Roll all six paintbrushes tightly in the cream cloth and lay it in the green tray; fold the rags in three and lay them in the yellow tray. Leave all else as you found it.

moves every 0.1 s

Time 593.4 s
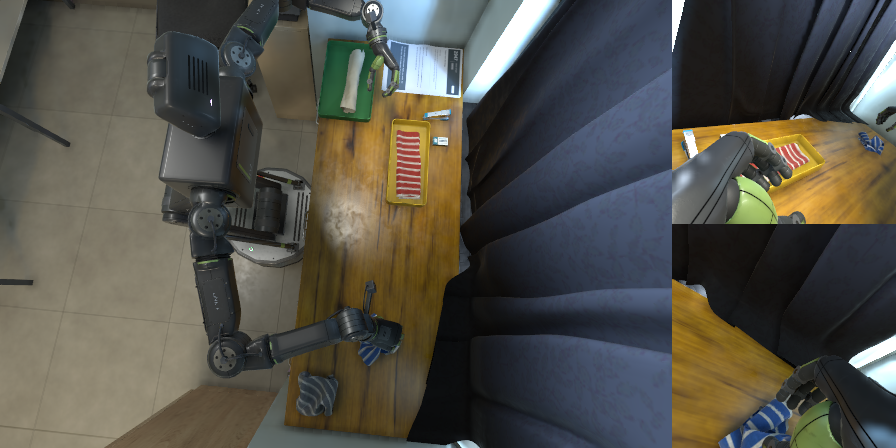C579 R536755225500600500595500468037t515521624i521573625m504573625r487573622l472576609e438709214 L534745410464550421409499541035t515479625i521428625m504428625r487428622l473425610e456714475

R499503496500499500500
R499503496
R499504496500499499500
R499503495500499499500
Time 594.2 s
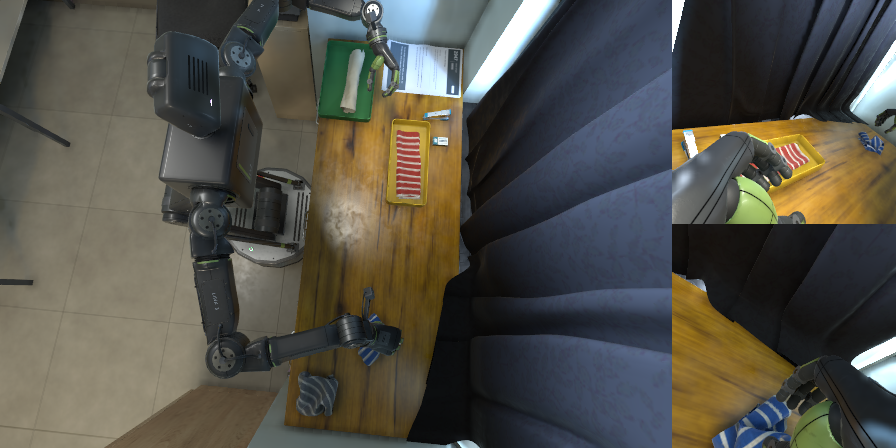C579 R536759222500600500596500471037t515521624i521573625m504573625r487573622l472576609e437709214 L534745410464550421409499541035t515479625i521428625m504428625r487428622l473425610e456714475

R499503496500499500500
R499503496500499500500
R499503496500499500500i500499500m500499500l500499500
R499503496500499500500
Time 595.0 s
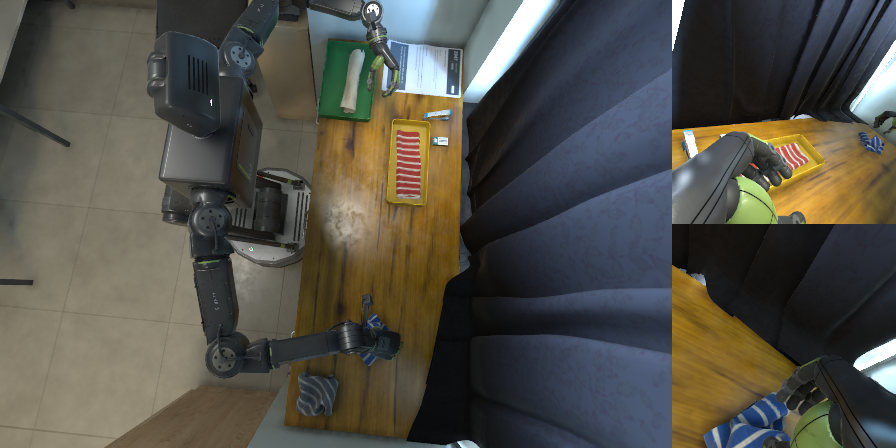C579 R536763218500600500597500474037t515521624i521572625m504572625r487573622l472575609e437710214 L534745410464550421409499541035t515479625i521428625m504428625r487428622l473425610e456714475

R499502496500499500500
R499503497500499500500
R499503497500499500500
R499503496500498500500
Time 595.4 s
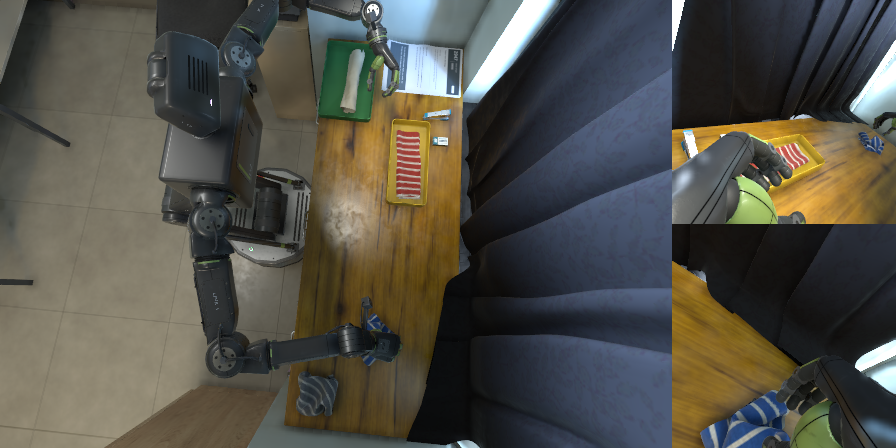C579 R536764216500600500597500476037t515521624i521572625m504572625r487573622l472575609e437710214 L534745410464550421409499541035t515479625i521428625m504428625r487428622l473425610e456714475

R499503496
R499503496
R499503497500499500500
R500503497
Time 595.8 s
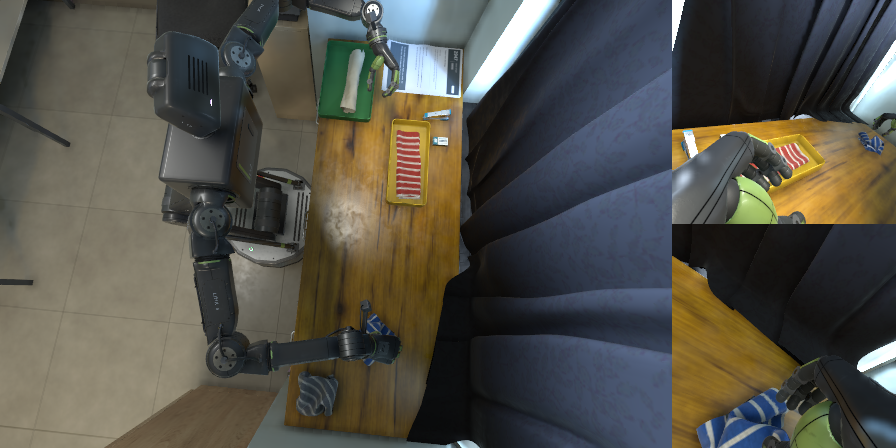C579 R536766215500600500597500477037t515521624i521572625m504572625r487573622l472575609e437710214 L533745410464550421409499541035t515479625i521428625m504428625r487428622l473425610e456714475

R500503496500499499500
R499503496
R498504497
R499504498500499500500
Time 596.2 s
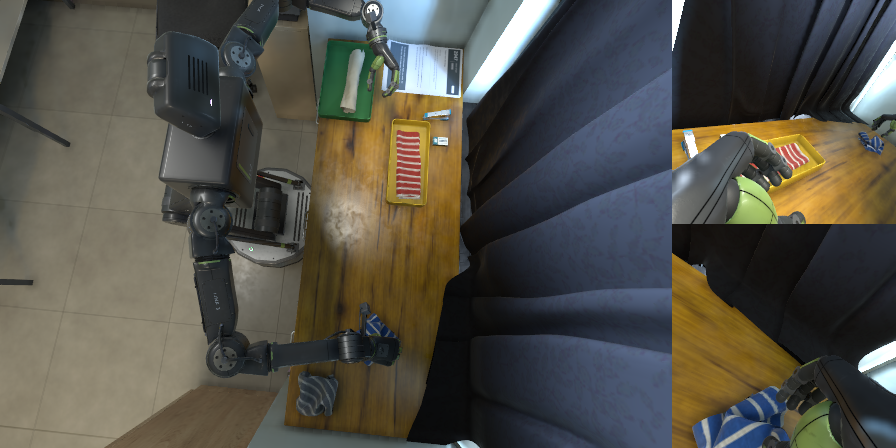C579 R536768213500600500598499478037t515521624i521572625m504572625r487573622l472575609e436711214 L534745410464550421409499541035t515479625i521428625m504428625r487428622l473425610e456714475

R499504498
R499504498
R499504498
R499504499
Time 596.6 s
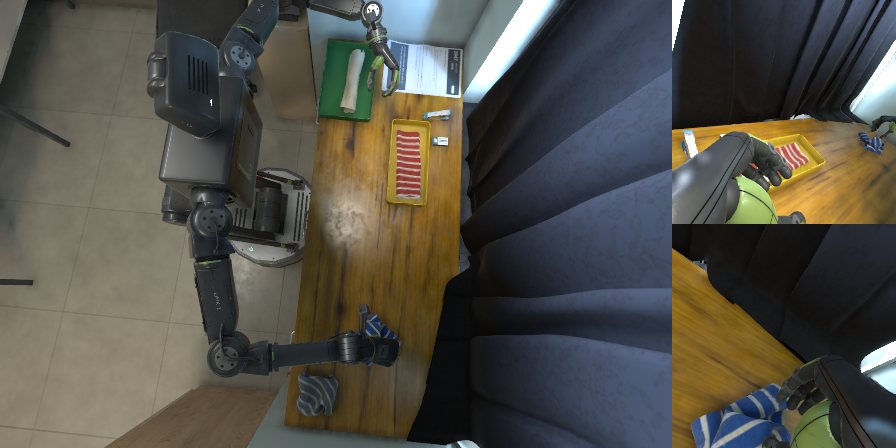C579 R536770212500600500598500479037t515521624i521572625m504572625r487573622l472575609e437711214 L534745410464550421409499541035t515479625i521428625m504428625r487428622l473425610e456714475

R499504499
R499505499
R499505499
R499505499
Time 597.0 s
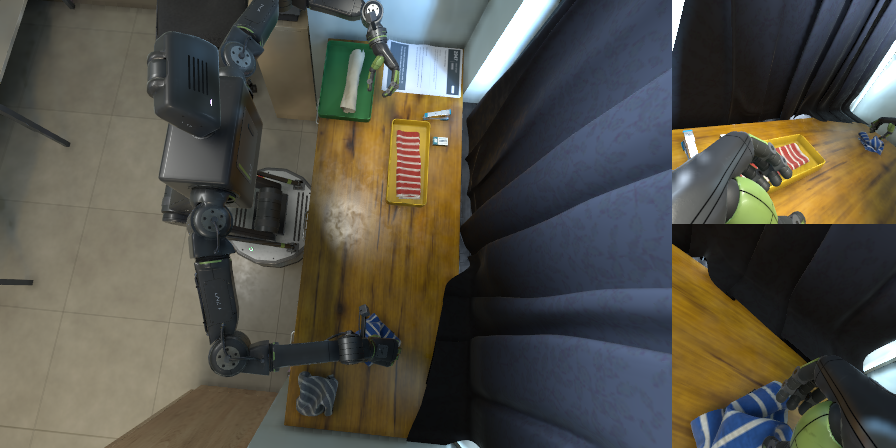C579 R536773212500600500598500479037t515521624i521572625m504572625r487573622l472575609e437712214 L534745410464550421409499541035t515479625i521428625m504428625r487428622l473425610e456714475

R499504499
R499504500
R499504500
R499505499
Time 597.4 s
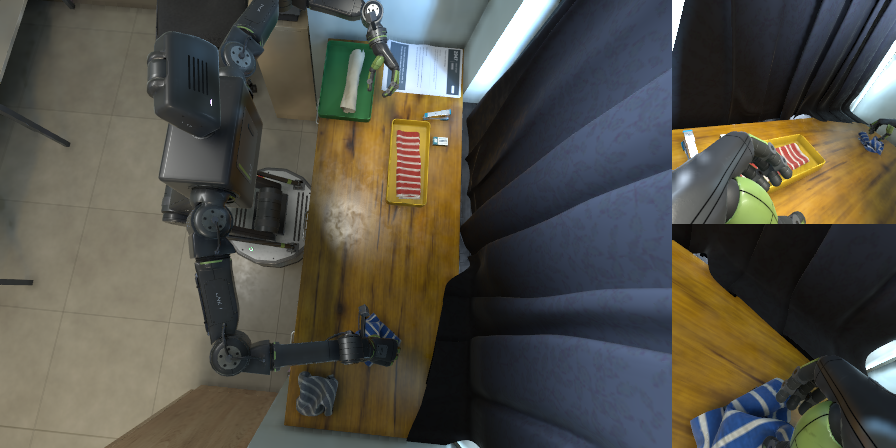C579 R536775211500600500598500479037t515521624i521572625m504572625r487573622l472575609e437712214 L534745410464550421409499541035t515479625i521428625m504428625r487428622l473425610e456714475

R499505499
R499504500
R499504500
R499505499
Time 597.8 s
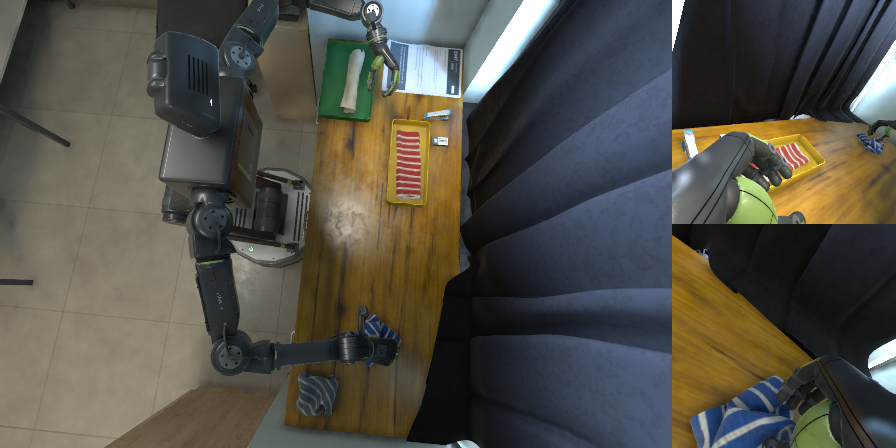C579 R536778211500600500598500479037t515521624i521572625m504572625r487573622l472575609e438713215 L534745410464550421409499541035t515479625i521428625m504428625r487428622l473425610e456714475

R499505499
R499504500
hold
R500500500
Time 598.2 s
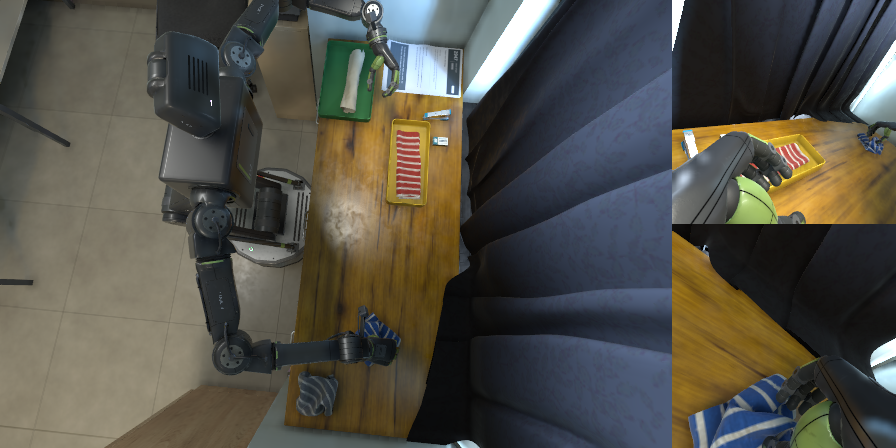C579 R536780211500600500598500479037t515521624i521572625m504572625r487573622l472575609e438714215 L534745410464550421409499541035t515479625i521428625m504428625r487428622l473425610e456714475

hold
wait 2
Rr500497500l500497500
Rt500505500i500498500m500499500r500494500l500495500
Rt500502500r500499500l500499500
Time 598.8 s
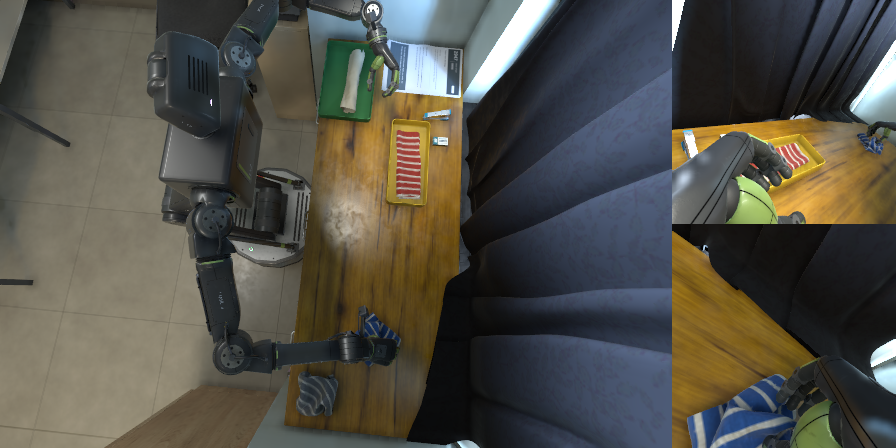C579 R536780211500600500598500479034t515523624i521571625m504572625r487569622l472571609e438714215 L534745410464550421409499541035t515479625i521428625m504428625r487428622l473425610e456714475

Rt500505500i500497500m500498500r500496500l500497500
Rt500502500i500497500m500497500r500499500l500499500
Rt500504499i500498500m500499500r500496500l500496500
Rt500501500m500498500r500501500l501500500
Rt500505499i500498499r500497500l500497500
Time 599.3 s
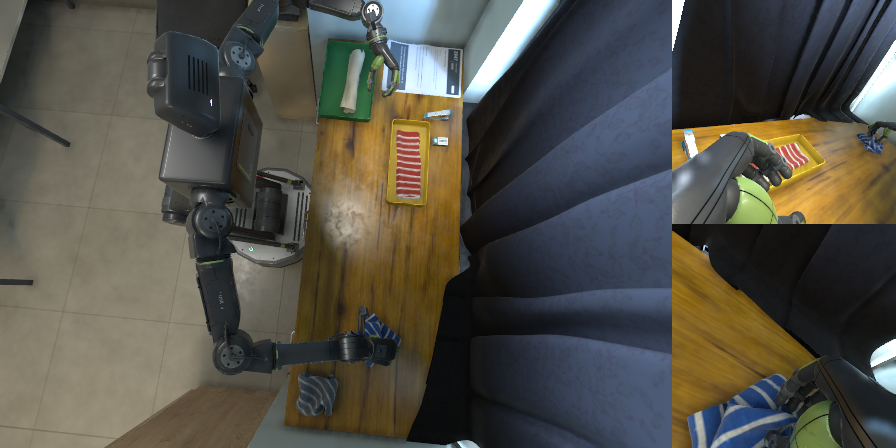C579 R536780211500600500598500479027t516527624i521568625m504570625r487567622l472569609e438714215 L534745410464550421409499541035t515479625i521428625m504428625r487428622l473425610e456714475

Rt499501501i500497500m500497500r500497500l500497500
R499499500501499500500t499503500i500497500m500495500
Rt500502501i500493501m500495500r500495500l500495500
R499498501500500500500t500504500i500496500m500495500r500495500l500495500
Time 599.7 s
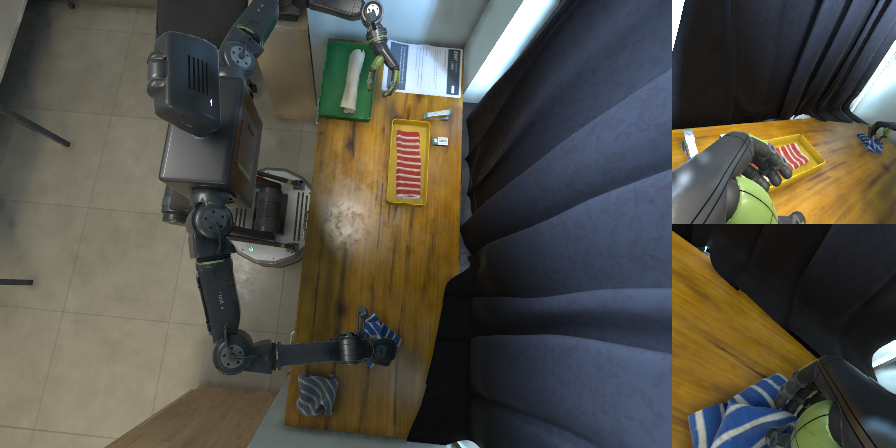C579 R536780211500600501598500480020t515530624i521564625m504565625r487563622l472565609e438714215 L534745410464550421409499541035t515479625i521428625m504428625r487428622l473425610e456714475

Rt500504500i500495500m500495500
R499499500t500505500i500495500m500495500r500495500l500495500
Rt500504500m500495500
R499499500t500504500i500496500m500496500
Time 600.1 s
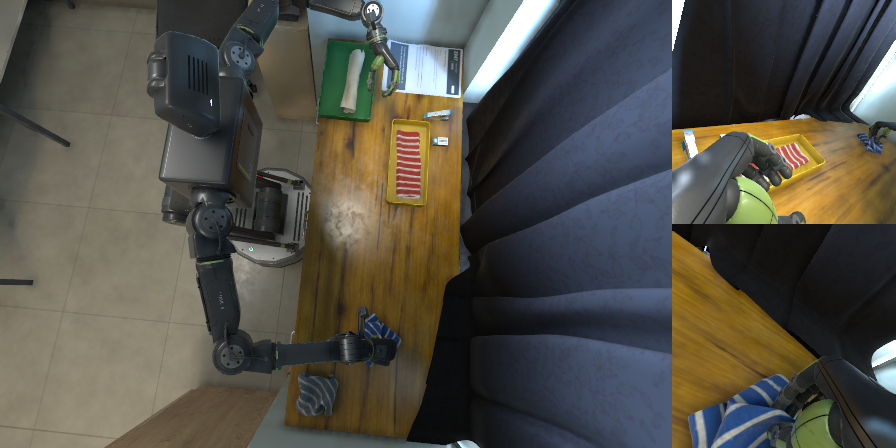C579 R536780211500600500598500479009t515535624i521558626m504559625r487557622l472559609e438714215 L534745410464550421409499541035t515479625i521428625m504428625r487428622l473425610e456714475

Rt500506498i500496499m500498499r500495500l501495500
Rt501514495i499492497m500496498r500495500l500495500
Rt502516494i499491497m500496498r500495500
Rt502517494i499491497m500495499l500498500
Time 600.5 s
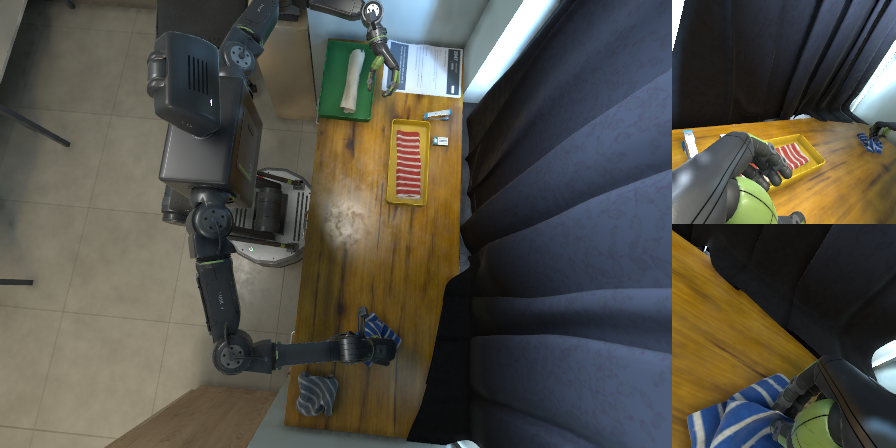C579 R536780211500600500598500479000t515540623i521554625m504556624r487553622l472554609e438714215 L534745410464550421409499541035t515479625i521428625m504428625r487428622l473425610e456714475

Rt502517493i500490496
Rt502517493m501495498
Rt502518493i499489496r500499500l500499500
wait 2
Ri499488495m500495498l500499500
hold
Rt502518492
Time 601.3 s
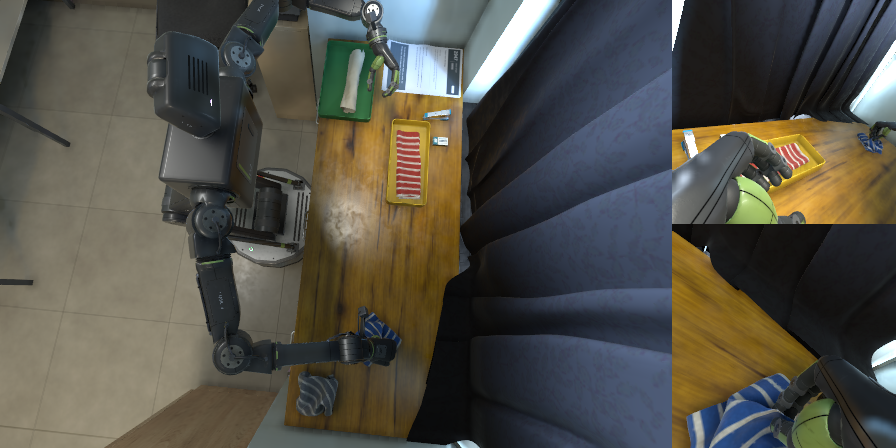C579 R536780211500600500598500479000t515541623i520555625m504555625r487550622l472552609e438714215 L534745410464550421409499541035t515479625i521428625m504428625r487428622l473425610e456714475

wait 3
R499495501
R499490501
R499485501
R498482502
